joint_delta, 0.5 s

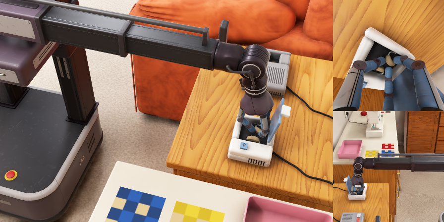R joints -89 223 220 0 -79 -5, 72 930 48, 0 19 -98, -6 98 19, 22, tips 0 -17 146, 18 12 147, -15 9 146. Torso joints 430. Camera 922 915 989, -65 -21 -73, -29 96 -1

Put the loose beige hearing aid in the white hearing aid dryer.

R500500500499499500501t500498500i499498500m499500500 T533
